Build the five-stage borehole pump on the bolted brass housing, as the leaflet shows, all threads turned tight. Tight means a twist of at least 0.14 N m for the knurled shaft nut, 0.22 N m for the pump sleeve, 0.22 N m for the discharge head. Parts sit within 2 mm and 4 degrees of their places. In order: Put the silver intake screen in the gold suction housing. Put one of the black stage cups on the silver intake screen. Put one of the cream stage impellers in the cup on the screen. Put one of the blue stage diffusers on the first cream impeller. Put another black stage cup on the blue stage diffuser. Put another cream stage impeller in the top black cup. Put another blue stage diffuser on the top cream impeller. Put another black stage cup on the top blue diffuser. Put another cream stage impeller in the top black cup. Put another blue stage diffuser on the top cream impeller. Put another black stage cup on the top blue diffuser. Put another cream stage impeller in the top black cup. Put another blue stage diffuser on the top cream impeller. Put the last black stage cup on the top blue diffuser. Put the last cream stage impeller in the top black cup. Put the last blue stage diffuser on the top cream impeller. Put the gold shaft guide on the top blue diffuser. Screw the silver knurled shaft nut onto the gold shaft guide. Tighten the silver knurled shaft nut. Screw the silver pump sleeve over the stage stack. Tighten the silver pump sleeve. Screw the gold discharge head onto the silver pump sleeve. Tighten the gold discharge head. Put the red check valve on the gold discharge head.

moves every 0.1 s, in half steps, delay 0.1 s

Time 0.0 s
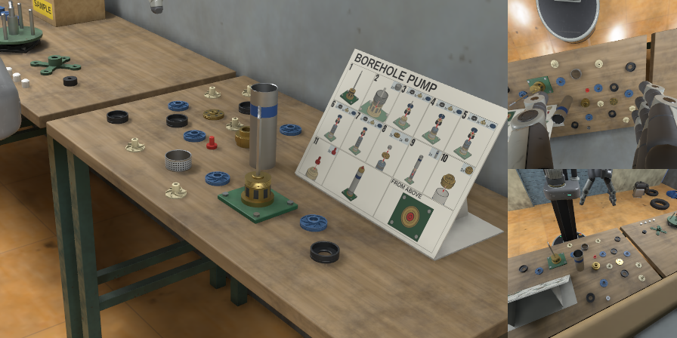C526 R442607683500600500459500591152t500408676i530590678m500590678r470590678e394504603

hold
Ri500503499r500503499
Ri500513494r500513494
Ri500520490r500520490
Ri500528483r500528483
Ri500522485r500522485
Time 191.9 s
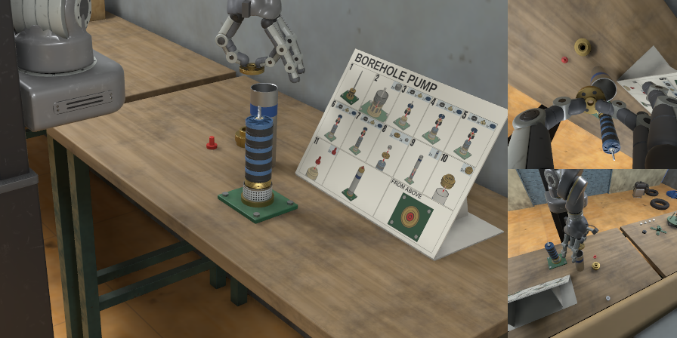C526 R501642669501600500596500472014t500478658i530595676m500515660r470598675e427510652

R510486394
R508490394
R508492394e507488461
R506494396e508492467
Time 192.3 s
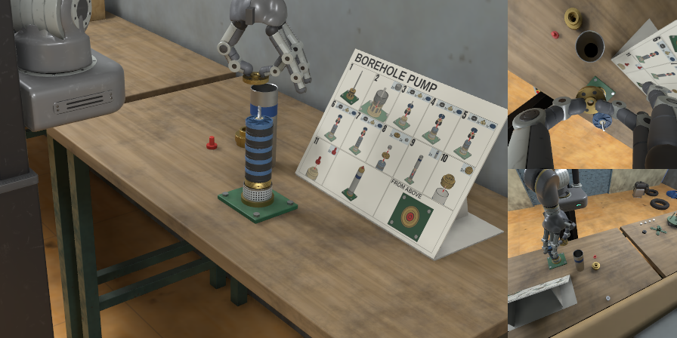C526 R503639646500600500596500472014t500478658i530595676m500515660r470598675e428505639

R506498408e510494472
R505500421e511498478
R505500445e509500489
R502500467
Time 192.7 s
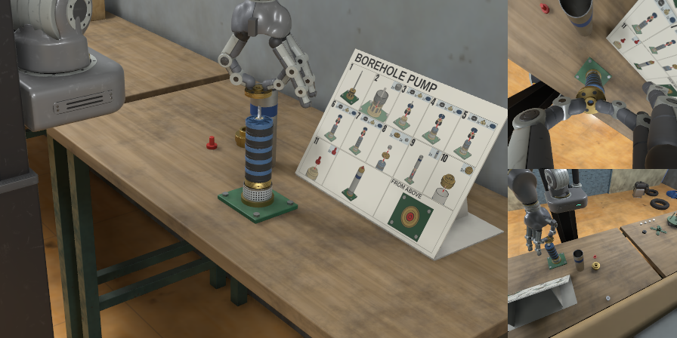C526 R504639626500600500596500472014t500478658i530595676m500515660r470598675e430504632

R500500486500500500500
hold
hold
R500500502
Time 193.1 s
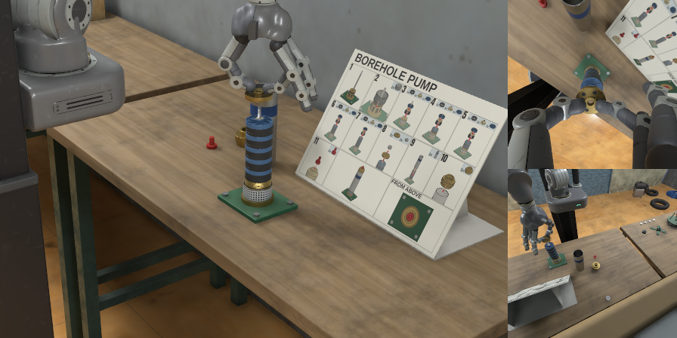C526 R504639623500600501596500472014t500478658i530595676m500515660r470598675e431504631

hold
hold
R502510500
R504520499
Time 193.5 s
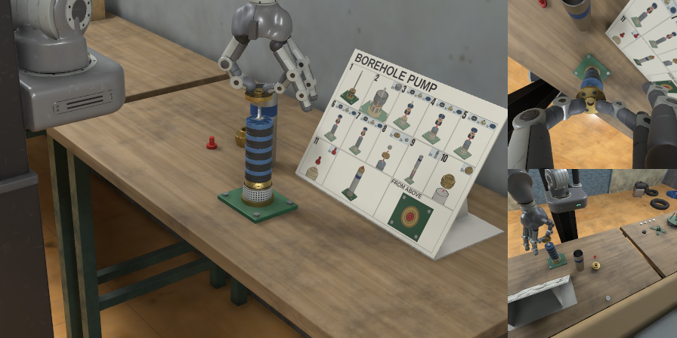C526 R504639624500600500596500472014t500478658i530595676m500515660r470598675e431504632

R504526499
R502528500
R500528498
R500528500
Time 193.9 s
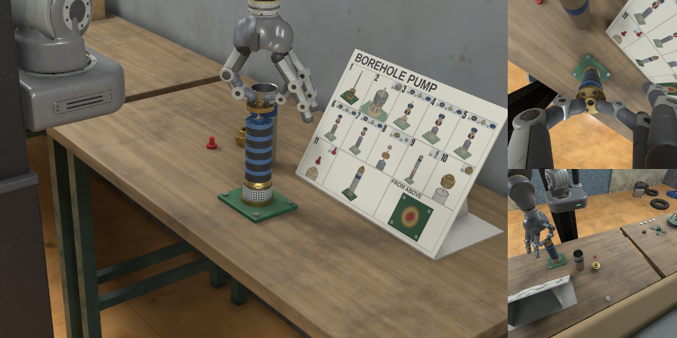C526 R505646623500600500596500472014t500478658i530595676m500515660r470598675e436506636

R500526500
R500522500
R500512498
hold
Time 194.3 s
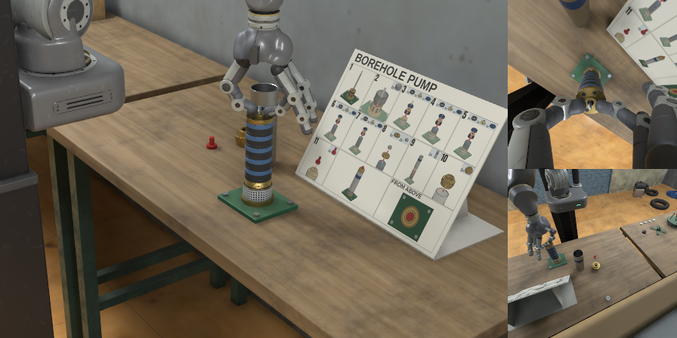C526 R505651623500600500596500472014t500478658i530595676m500515660r470598675e440508639

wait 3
Rt500503499m500496498
R500498500t500500499m500499500
R500496500t500498500m500502500
R500494502500498500500t500497500m500503500
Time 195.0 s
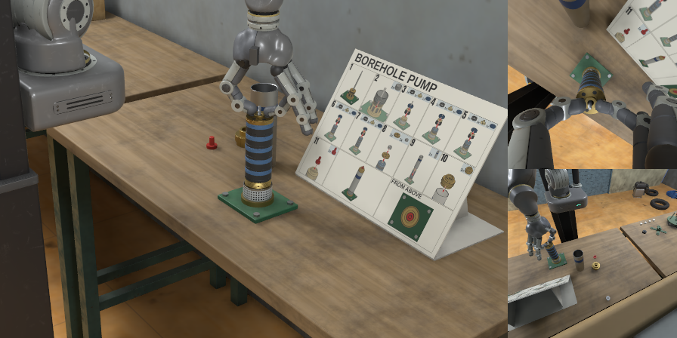C526 R505651623500600500596500472014t500478658i530595676m500515660r470598675e440508639

R501490504500494500500t500495500i500502499m500506500r500502499
R501484506500490500500t500489500i500514492m500514500r500514492
R502476516500484500500t500491500i500520489m500513500r500520487
R506470525500476500500i500518490r500519487
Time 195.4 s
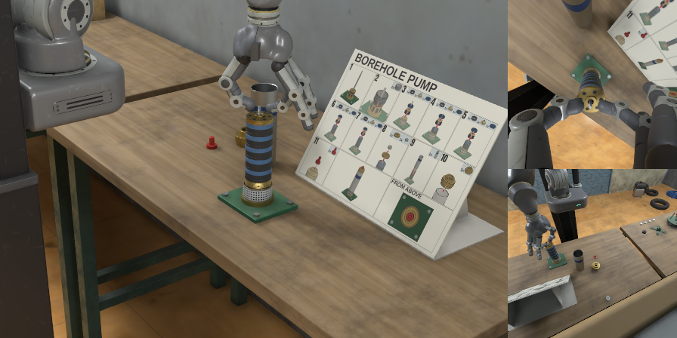C526 R505649624500600500597500476025t500473658i530598674m500521660r470602673e439507637

R507470533500468500500t500498500i500513491
R509472539500464500500i500511491r500508493
R512476545500464500500
R512482545500466500500i500506495r500504496
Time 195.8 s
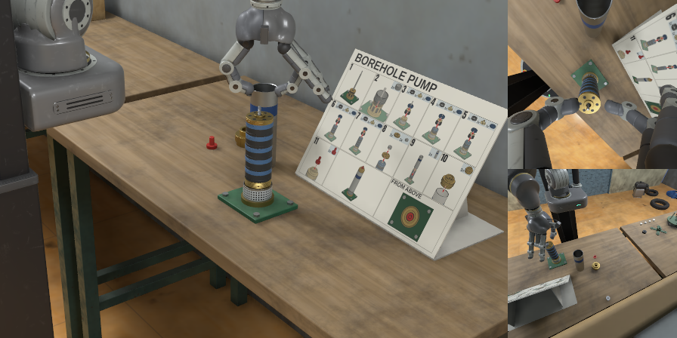C526 R506642631501600501600499499040t500467658i530618662m500530660r470621661e434505634

R512486547500464502500
R513488549500464502500
R515492550500466500500
R517496550502466500500
